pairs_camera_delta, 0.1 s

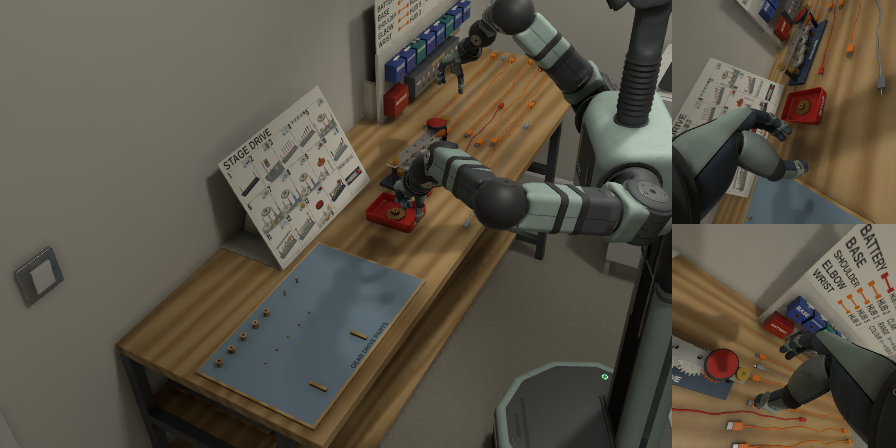R 317 -382 2083, 5 81 59, -55 -47 69, 65, tips 13 0 104, 20 78 105, 5 78 106, -9 34 55. L 176 -30 1750, 6 78 62, 37 56 -74, 40, tips 13 -13 105, 20 -65 105, 6 -66 106, -9 -34 55. Base. Camera 1203, -7 -79 -62

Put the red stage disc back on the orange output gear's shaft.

R: position x=+30 y=-16 z=+17 rotation rx=-0.1 ry=+0.0 rz=+0.0 grip=-1 thumb thumb_x=+0 thumb_y=-1 thumb_z=+0 index index_x=+0 index_y=+0 index_z=+0 middle middle_x=+0 middle_y=+0 middle_z=+0 ring ring_x=+0 ring_y=+0 ring_z=+0 | L: position x=+0 y=-1 z=+1 rotation rx=-0.1 ry=+0.0 rz=+0.0 grip=+1 thumb thumb_x=+0 thumb_y=+1 thumb_z=+0 index index_x=+0 index_y=+0 index_z=+0 middle middle_x=+0 middle_y=+0 middle_z=+0 ring ring_x=+0 ring_y=+0 ring_z=+0 | base forward=+0 left=+0 turn_left=+0.0
